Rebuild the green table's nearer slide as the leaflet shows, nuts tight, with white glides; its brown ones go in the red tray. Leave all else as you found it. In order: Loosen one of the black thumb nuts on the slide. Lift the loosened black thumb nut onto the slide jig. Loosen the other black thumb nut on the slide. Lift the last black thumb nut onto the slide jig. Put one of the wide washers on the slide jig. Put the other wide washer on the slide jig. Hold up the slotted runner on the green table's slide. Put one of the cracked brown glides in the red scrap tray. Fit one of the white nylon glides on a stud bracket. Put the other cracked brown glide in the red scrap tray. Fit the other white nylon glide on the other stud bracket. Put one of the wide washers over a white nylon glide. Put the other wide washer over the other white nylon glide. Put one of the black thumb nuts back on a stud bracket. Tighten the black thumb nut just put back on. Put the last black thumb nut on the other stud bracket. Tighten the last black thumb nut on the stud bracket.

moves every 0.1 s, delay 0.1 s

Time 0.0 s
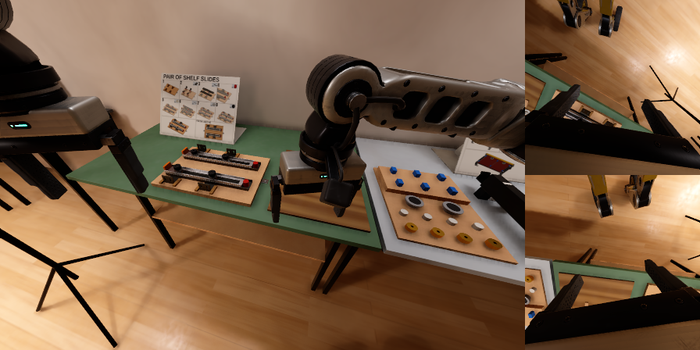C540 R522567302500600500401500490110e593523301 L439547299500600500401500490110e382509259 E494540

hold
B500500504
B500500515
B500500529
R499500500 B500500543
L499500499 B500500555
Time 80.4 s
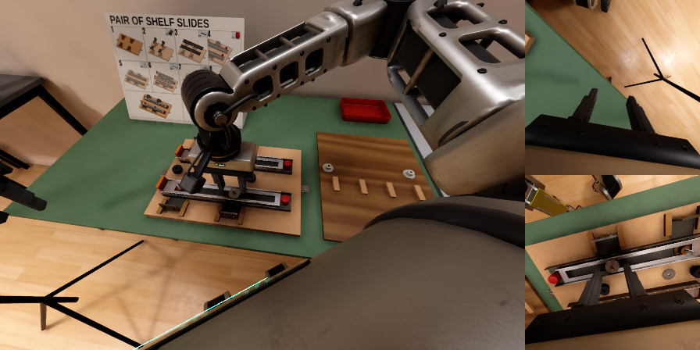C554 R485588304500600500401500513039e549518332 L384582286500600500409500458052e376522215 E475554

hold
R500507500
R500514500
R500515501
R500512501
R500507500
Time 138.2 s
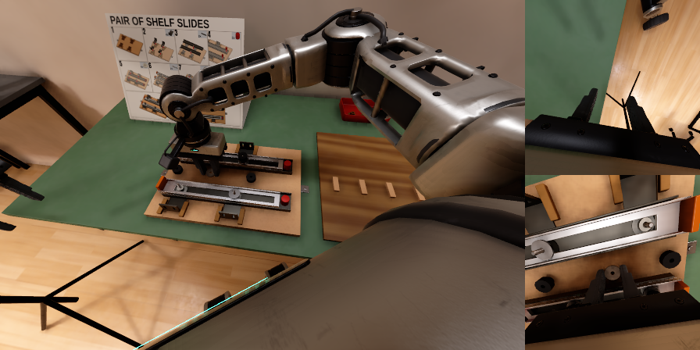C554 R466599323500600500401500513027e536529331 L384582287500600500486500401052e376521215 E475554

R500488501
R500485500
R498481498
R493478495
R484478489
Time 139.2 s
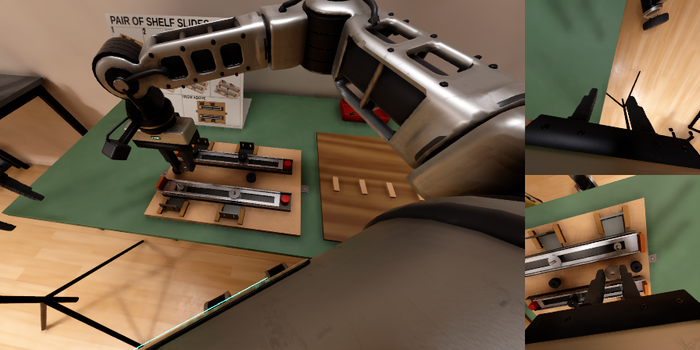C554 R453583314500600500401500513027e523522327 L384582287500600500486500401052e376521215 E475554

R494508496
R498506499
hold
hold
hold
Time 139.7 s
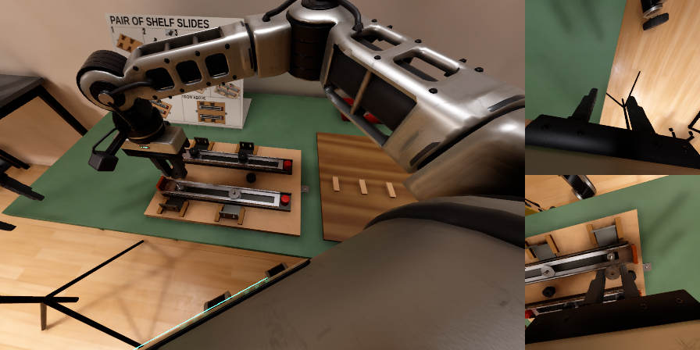C554 R451586312500600501401500513027e521523326 L384582287500600500486500401052e376521215 E475554

R499503494
R498506489
R499508490
R500508494499500500500
R500507498
R500507500
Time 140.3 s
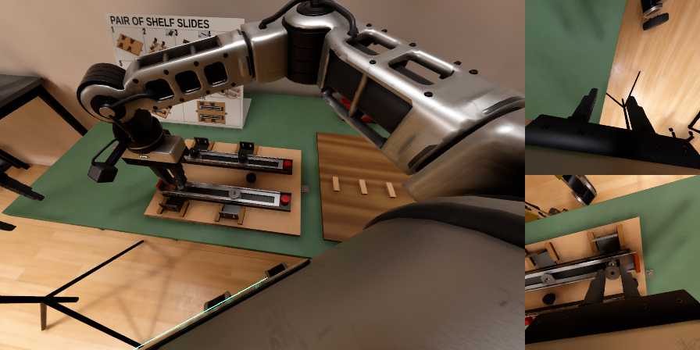C554 R450589309500600500401500513027e520525326 L384582287500600500486500401052e376521215 E475554

R500510500
R500513500e497504499
R499511500e498502499
R500507500
hold
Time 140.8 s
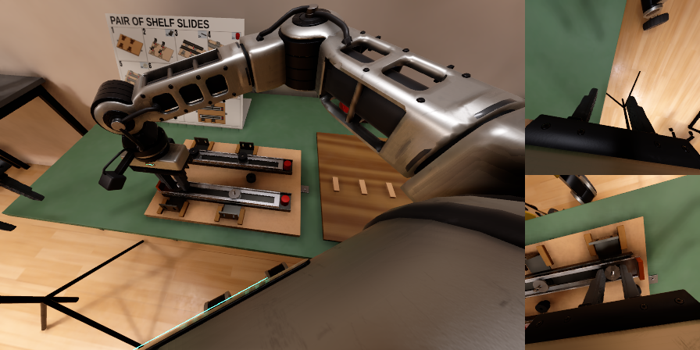C554 R450594309500600500401500513027e519527326 L384582287500600500486500401052e376521215 E475554

R500501500
hold
hold
R500501500500500500512
hold
hold
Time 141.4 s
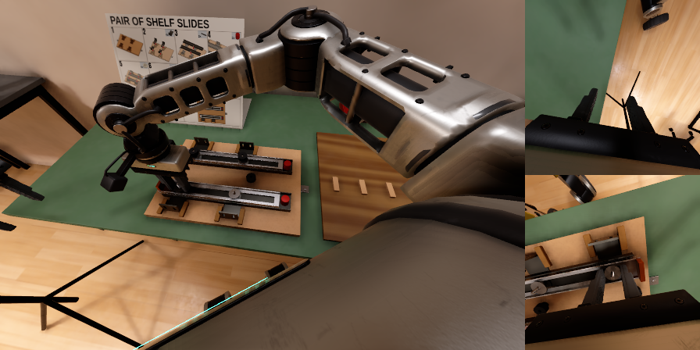C554 R450595309500600500401500513039e519527326 L384582287500600500486500401052e376521215 E475554

hold
R500497500
R500494500
R500490500
R500486500
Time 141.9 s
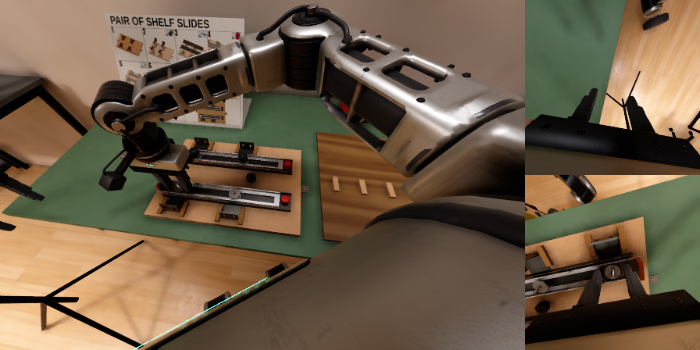C554 R450594309500600500401500513039e519527326 L384582287500600500486500401052e376521215 E475554

R499484504500496500500
R496485510500489500500
R492489519500485500500
R488495529500483500500
R488503530500483500500
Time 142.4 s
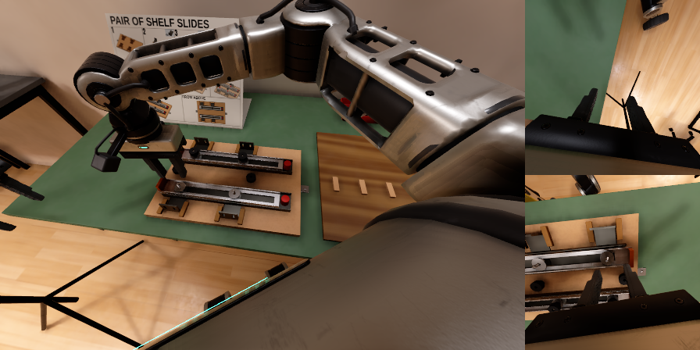C554 R448586315500600500400500497039e519523326 L384582287500600500486500401052e376521215 E475554

R490510524500483500500
R494512514501486500500
R497510507501492500500
R499506502
R499503500500499500500
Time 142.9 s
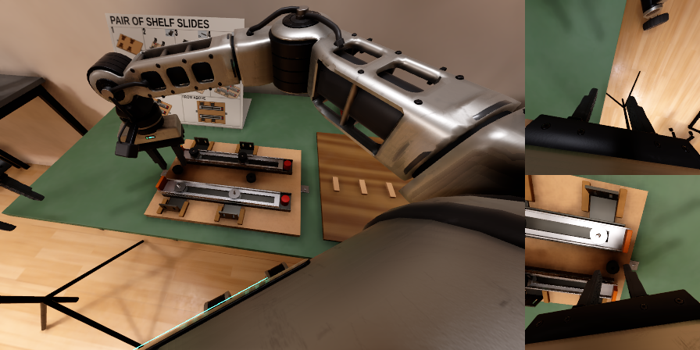C554 R444591324500600500403500474039e516527324 L384582287500600500486500401052e376521215 E475554

R500501500
R500500500
hold
R500503500500498500500
R500509500500493501500
R500514500500489501500
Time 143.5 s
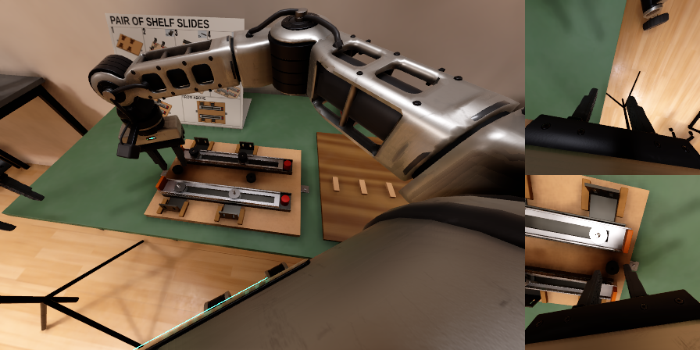C554 R444592324500600500404500473039e515528324 L384582287500600500486500401052e376521215 E475554

R500514500500488500500
R500509500500490500500
R500504500
hold
hold
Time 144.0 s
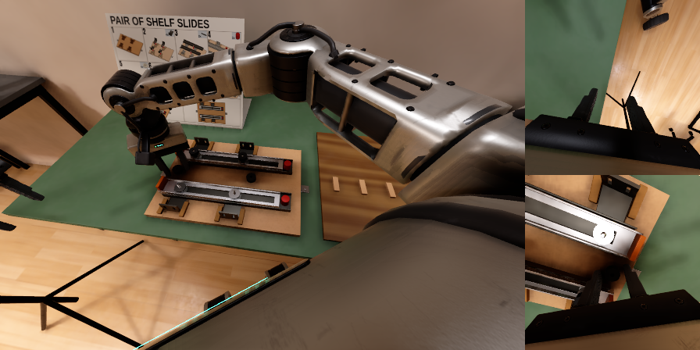C554 R444597324500600500410499457039e516531324 L384582287500600500486500401052e376521215 E475554

R500500500500500500476
hold
hold
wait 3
R500497500
R500493500
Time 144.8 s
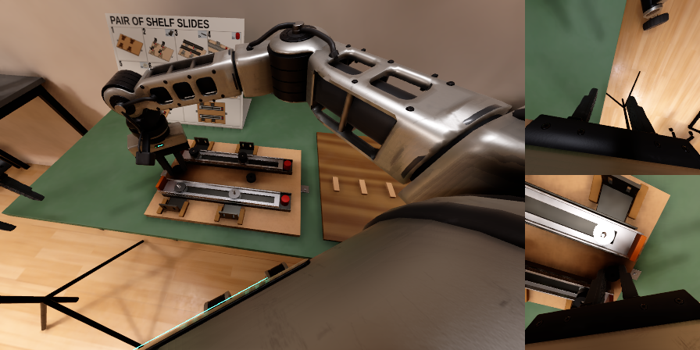C554 R444597324499600500410499457024e516531324 L384582287500600500486500401052e376521215 E475554

R500488500
R501484499500497500500
R501478495500484500500
R502475489500469500500
R504477478500461499500
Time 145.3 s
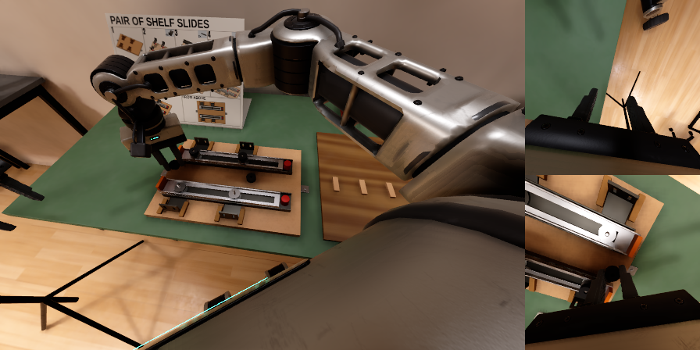C554 R444590323499600500414499448024e516527324 L384582287500600500486500401052e376521215 E475554

R505482470500460499500
R505492472500460500500
R504502480500463500500
R502506490500477500500
R500506497
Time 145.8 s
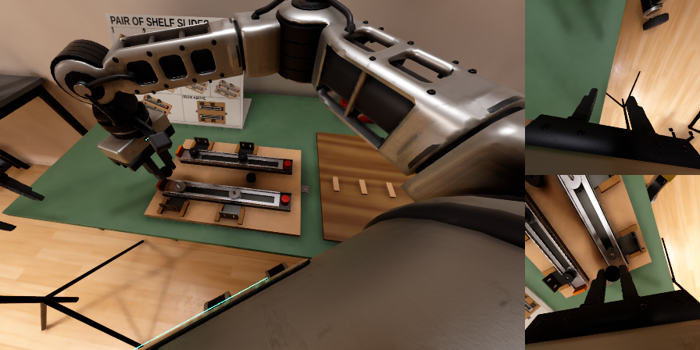C554 R447583311500600500470500405024e517523325 L384582287500600500486500401052e376521215 E475554

R500503500500499500500
R500501500
hold
hold
R505503499
R510506498
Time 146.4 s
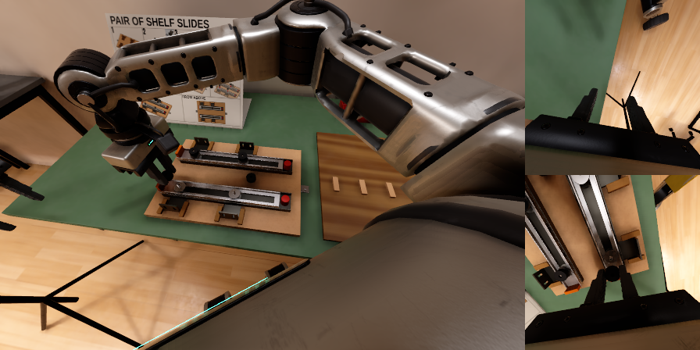C554 R447585310500600500477500403024e518524325 L384582287500600500486500401052e376521215 E475554

R509508498
R505508499
R502509499
R501509499
R500510500
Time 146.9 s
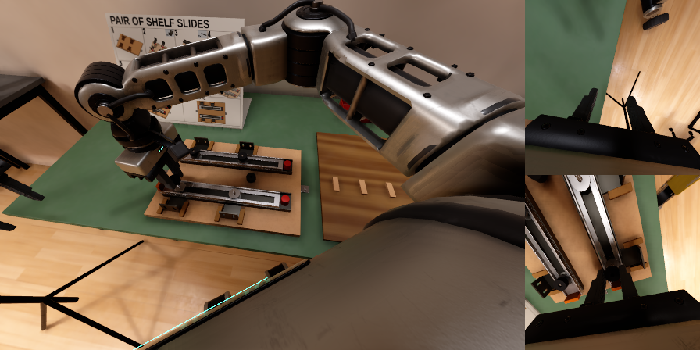C554 R450589309500600500477500403024e520526326 L384582287500600500486500401052e376521215 E475554

R499509500500504500500
R500506500500523500500
R500502500500544500500
R500501500500554500500
R500501500500557500500
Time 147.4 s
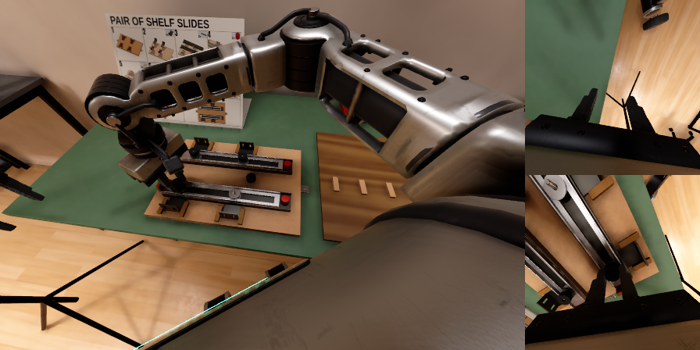C554 R450592309500600500447500415023e519528326 L384582287500600500486500401052e376521215 E475554

R500501500500557500500e501498500
R500501500500557500500
R500501499500557500500
R500501499500557501500
R500501499500557501500
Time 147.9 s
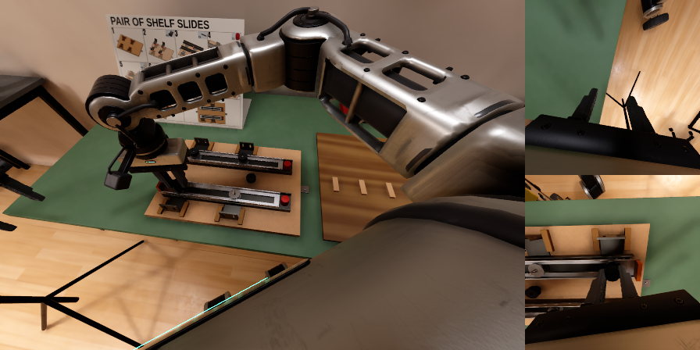C554 R450592309500600500401500514023e519527326 L384583287500600500486500401052e376521215 E475554

R500501500499557500500e500497500 Le500500499
R499501500499557500500
R499501500500557500500
R499501500500557500500
R500501500500557500500
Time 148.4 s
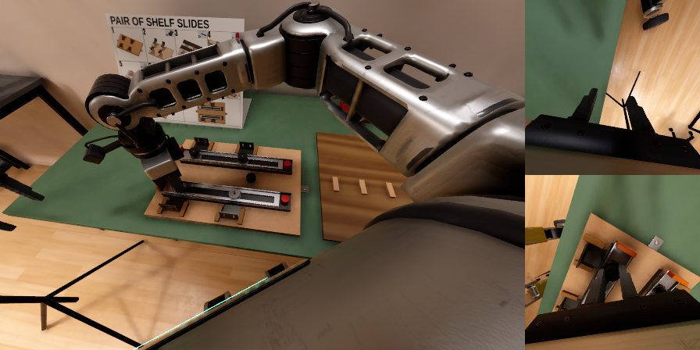C554 R450592309500600500463500593023e519526326 L384582287500600500486500401052e376521215 E475554

R500501500500557500500
R499501500500557500500
R499501501500557500500
R500501501500557500500
R500501501500557500500
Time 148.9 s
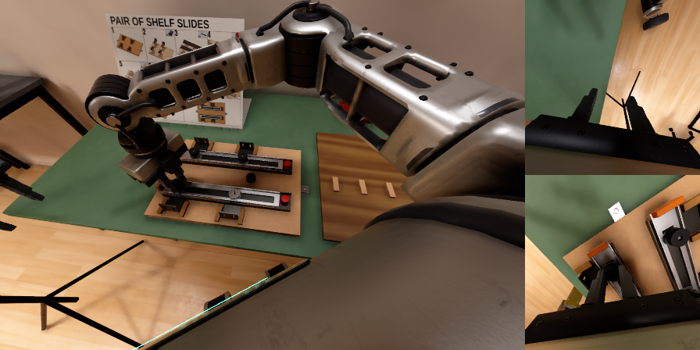C554 R450592309500600500553500585023e519526326 L384582287500600500486500401052e376521215 E475554

R500501501500557500500
R500501501500557500500
R500501501500557500500
R500501501500557500500e498495499
R500501501500557500500
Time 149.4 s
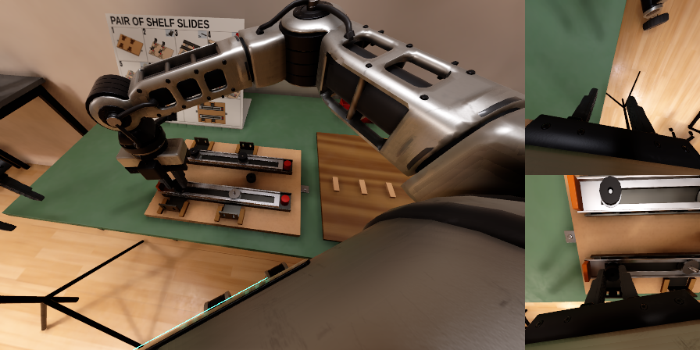C554 R450592309500600500599500486023e519524326 L384582287500600500486500401052e376521215 E475554

R500501501500557500500
R501501501500553500500
R501501501500534500500
hold
hold
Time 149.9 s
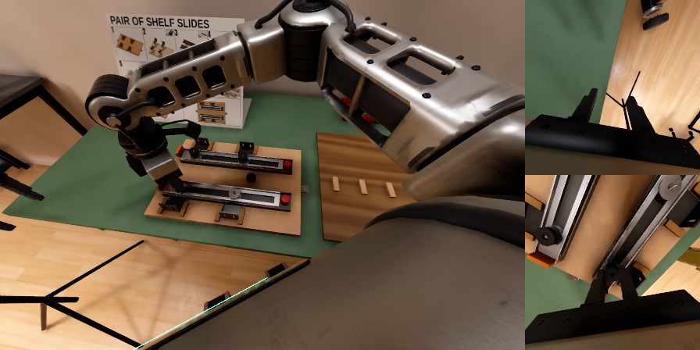C554 R450592309500600500559500419023e519523325 L384582287500600500486500401052e376521215 E475554

R500501501500500500500
hold
R500501501500500500510
R500501500500499500509
R500500500500496500500
R500500500500477500500
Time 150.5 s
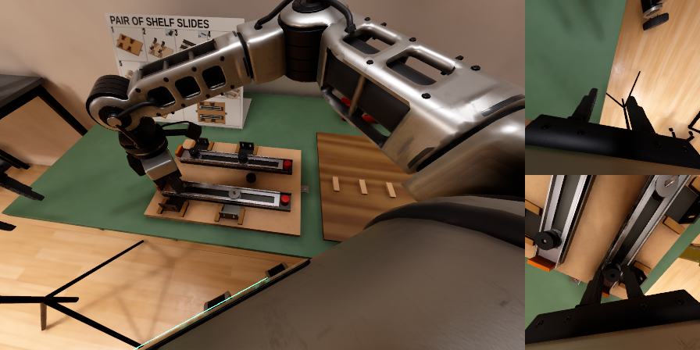C554 R450592309500600500557500418032e519523325 L384582287500600500486500401052e376521215 E475554

R500500500500455500500
R500500500500445500500
R500500500500444500500
R500500500500443500500
R500500500500443500500
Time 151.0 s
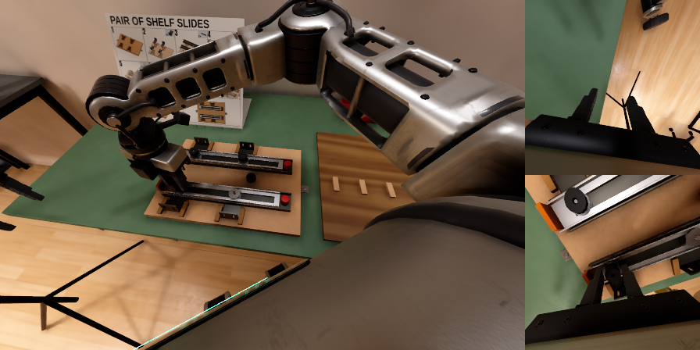C554 R450592309500600500598500478032e519524325 L384582287500600500486500401052e376521215 E475554

R500500500500443500500
R500500500500443500500
R500500500500443501500
R500500500500444501500
R500500500500444500500
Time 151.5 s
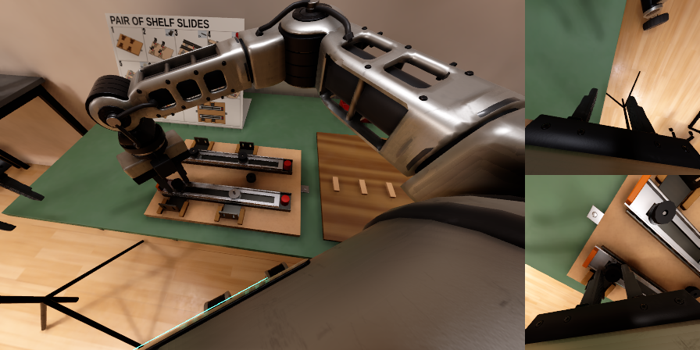C554 R450592309500600500567500574032e519526326 L384582287500600500486500401052e376521215 E475554

R500500500500443500500
R500500500500443500500
R500500500501443500500
R500500500500443500500
R500500500500443500500
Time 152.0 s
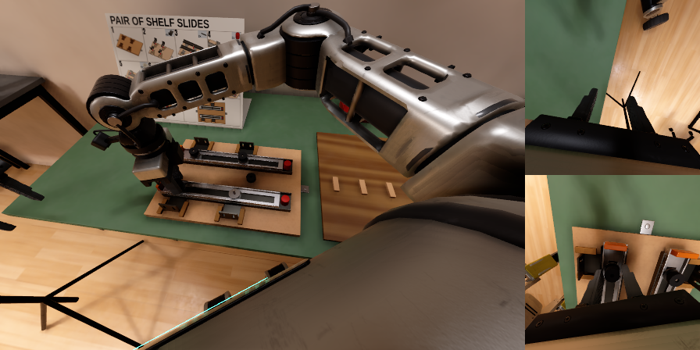C554 R450592309500600500470500595032e519527326 L384582287500600500486500401052e376521215 E475554

R500500500500443500500
R500500500500443500500
R500500500500443500500
R500500500500444500500
R500500500500444500500
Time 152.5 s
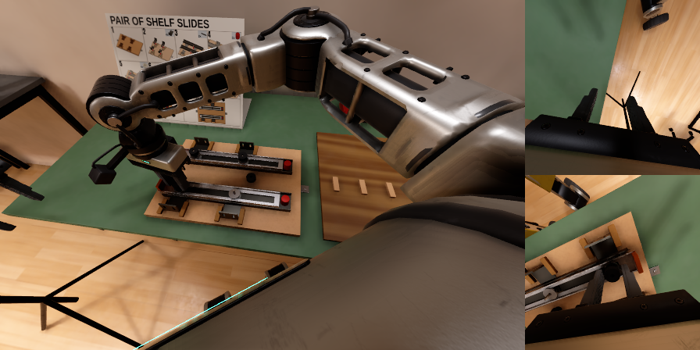C554 R450592309500600500402500521032e520527326 L384582287500600500486500401052e376521215 E475554

R500500500500443500500
R500500500500443500500
R500500500500443500500
R500500500500443500500
R500500500500447500500
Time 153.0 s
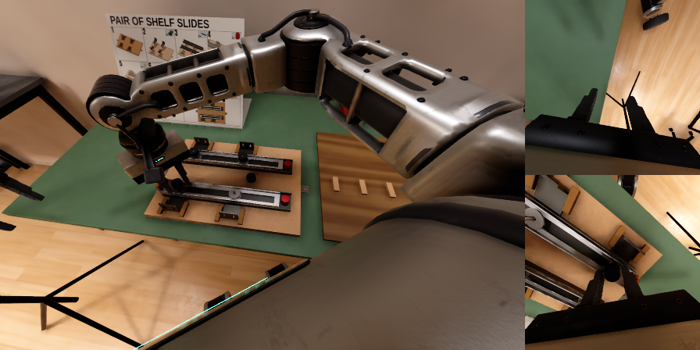C554 R450592309500600500432500426032e520528326 L384582287500600500486500401052e376521215 E475554

R500501500500467500500
R500500500500488500500
R500500500
R500500500500500500483
hold
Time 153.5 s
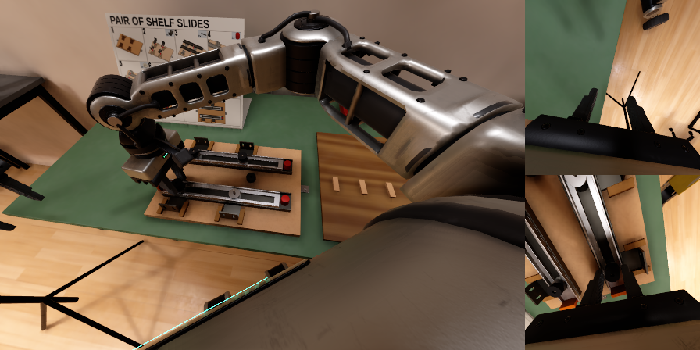C554 R450592309500600500477500403032e520528326 L384582287500600500486500401052e376521215 E475554

hold
hold
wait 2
R500500500500523500500e499497501
R500500500500546500500
R500500500500556500500
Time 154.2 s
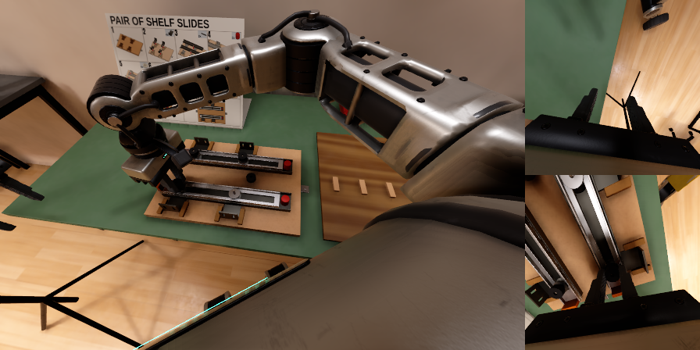C554 R450592309500600500465500406023e520528326 L384582287500600500486500401052e376521215 E475554

R500500500500557500500
R500500500500557500500
R500500500500557500500
R500500500500557500500
R500500500500557500500
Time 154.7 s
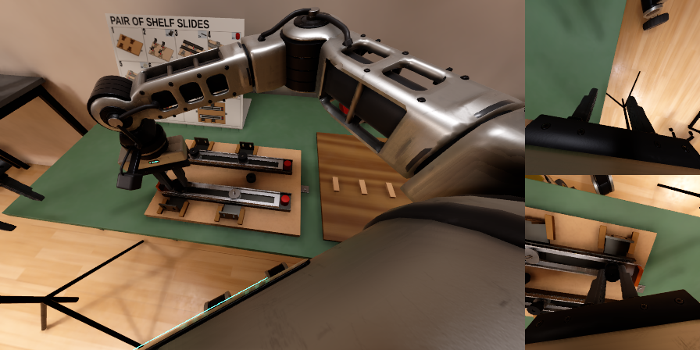C554 R450592309500600500401500483023e520528326 L384582287500600500486500401052e376521215 E475554

R500500500500556500500e499496500 Le500500499
R500500500500556500500
R500500500499557500500
R500500500499557500500
R499500500500557500500
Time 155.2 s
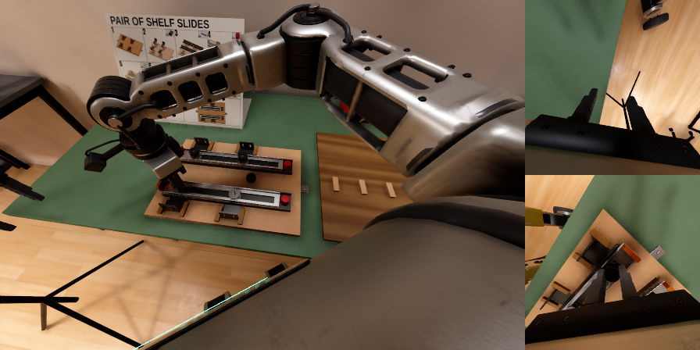C554 R450592309500600500436500576023e519527326 L384582287500600500486500401052e376521215 E475554

R499500500500557500500
R500500500500557500500
R500500500500557500500
R500500500500557500500
R500500500500557501500
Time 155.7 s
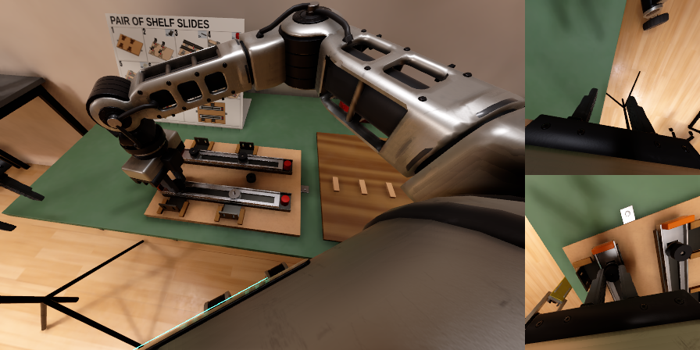C554 R450592309500600500534500594023e519526326 L384582287500600500486500401052e376521215 E475554

R500500500500557501500e500496500
R500500500500557500500
R500500500500557500500
R500500500500557500500
R500500500500557500500
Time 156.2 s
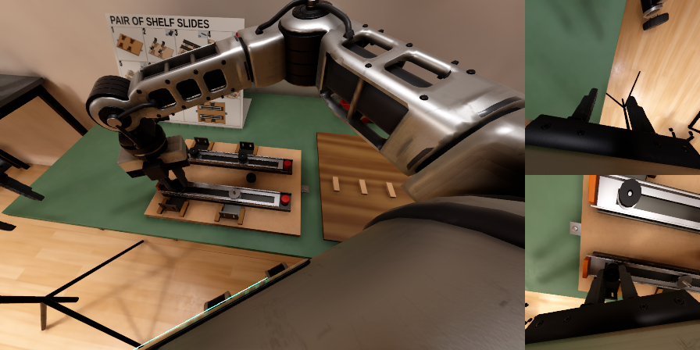C554 R450592309500600500598500517023e519525326 L384582287500600500486500401052e376521215 E475554

R500500500500557500500
R500500500500557500500
R500500500500553500510
R500500500500533500509
R500500500500512500500
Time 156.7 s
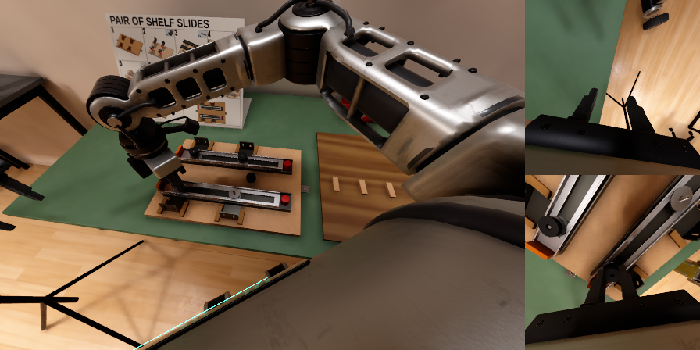C554 R450592309500600500561500421033e519524325 L384582287500600500486500401052e376521215 E475554

hold
R500500500500496500500
R500500500500477500500
R500500500500456500500
R500500501500445500500
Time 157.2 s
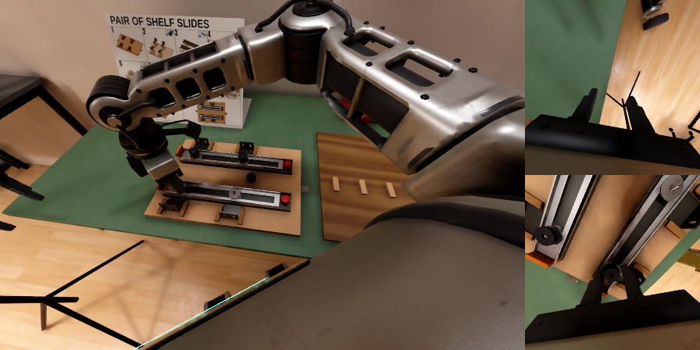C554 R450592309500600500568500427032e519524325 L384582287500600500486500401052e376521215 E475554

R500500501500443500500
R500500500500443501500
R500500499500444501500
R500500500500444500500
R500500500501443500500
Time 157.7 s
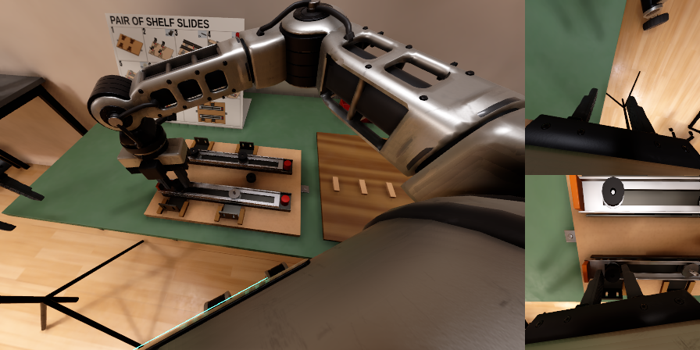C554 R450592309500600500598500520032e519526326 L384582287500600500486500401052e376521215 E475554

R500500500500443500500
R500500500500443500500e501497500
R500500500500443500500
R500500500500443500500
R500500500500443500500
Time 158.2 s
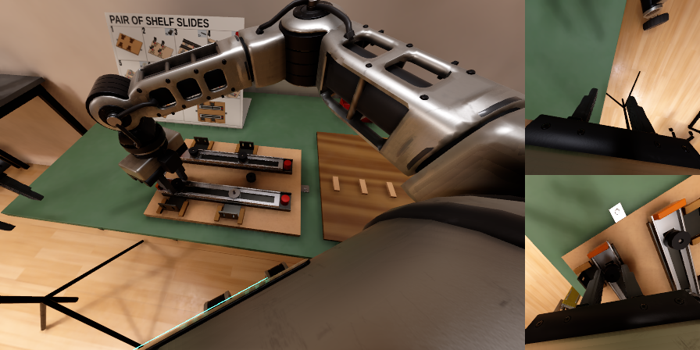C554 R450592309500600500532500595032e519525326 L384582286500600500486500401052e376521215 E475554

R500500500500443500500
R500500500500443500500
R500500500500444500500
R500500500500444500500
R500500500500443500500
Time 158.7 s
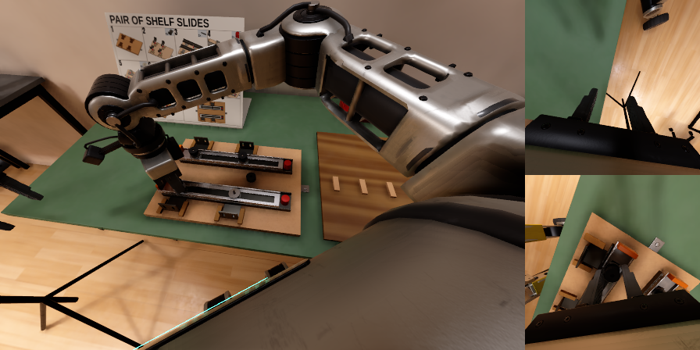C554 R450592309500600500434500575032e519526326 L384582287500600500486500401052e376521215 E475554

R500500500500443500500
R500500500500443500500
R500500500500443500500
R500500500500443500500
R500500500500443500500
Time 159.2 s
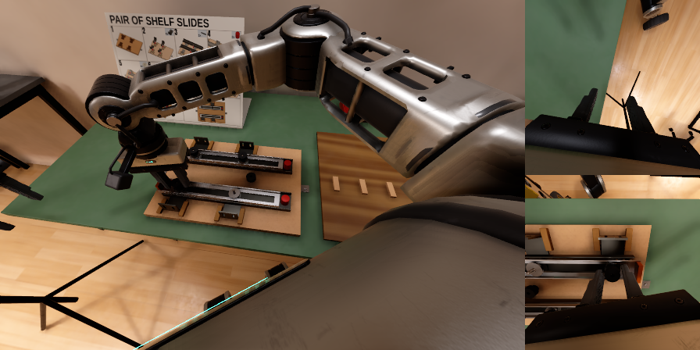C554 R450592309500600500402500480032e519527326 L384582287500600500486500401052e376521215 E475554

R500500500500444500500
R500500500500444500500
R500500500500447500500
R500500500500466500500
R500501500500487500500
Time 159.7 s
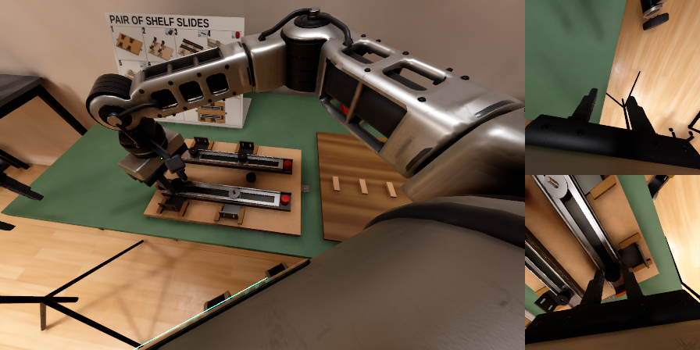C554 R450592309500600500466500406032e520528326 L384582287500600500486500401052e376521215 E475554

hold
R500500500500500500483
hold
hold
hold
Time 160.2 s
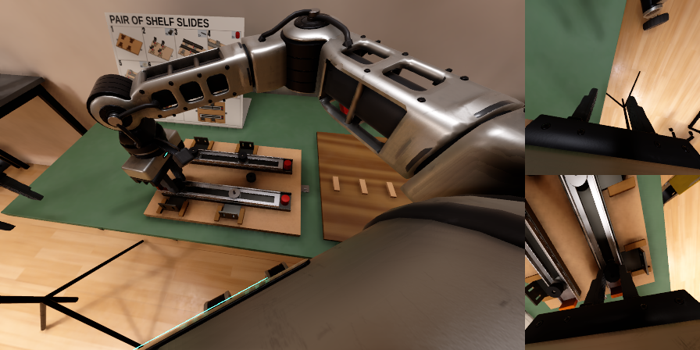C554 R450592309500600500477500403024e520528326 L384582287500600500486500401052e376521215 E475554

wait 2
R500500500500524500500
R500500500500547500500
R500500500500556500500e499496499
R500500500500556500500
R500500500500557500500
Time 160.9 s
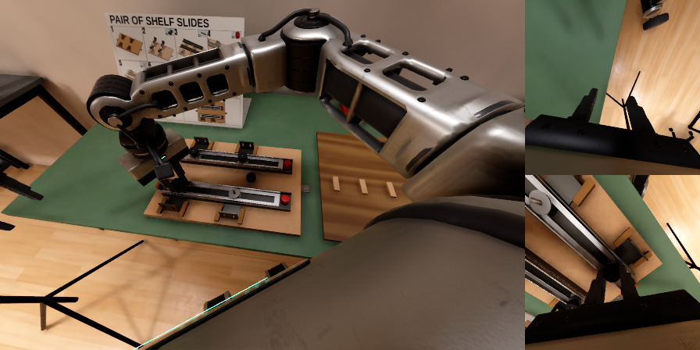C554 R450592309500600500423500436024e520527326 L384582287500600500486500401052e376521215 E475554

R500500500500557500500
R500500500500557500500
R500500500499557500500
R500500500499557500500
R500500500500557500500
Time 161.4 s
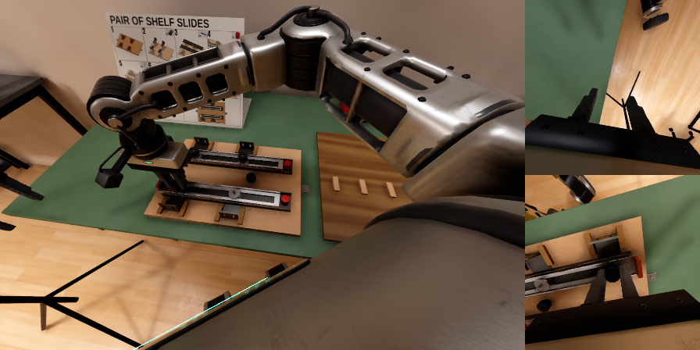C554 R450592309500600500403500524024e519527326 L384582287500600500486500401052e376521215 E475554

R500500500500557500500
R500500500500557500500
R500500500500557500500
R500500500499557500500e500496500
R500500500499557500500
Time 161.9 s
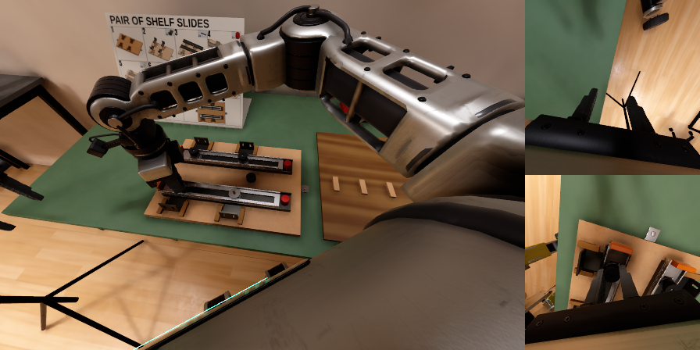C554 R450592309500600500483500599024e519526326 L384582287500600500486500401052e376521215 E475554

R500500500500556500500
R500500500500556500500
R500500500500557500500
R500500500500557500500
R500500500500557500500
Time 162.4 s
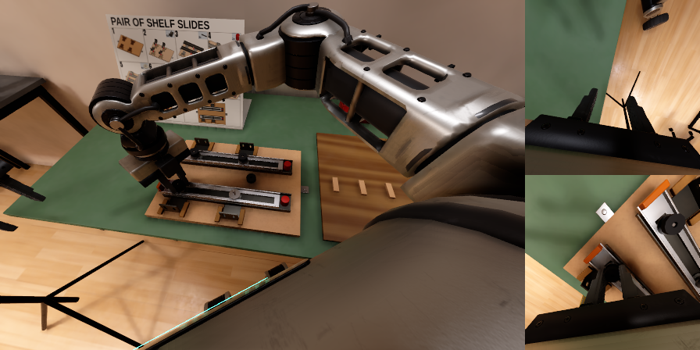C554 R450593309500600500569500572024e519526326 L384583287500600500486500401052e376521215 E475554

R500500500500557500500
R500500500500557501500
R500500500500557501500e501494500
R500500500500557500500
R500500500500557500500
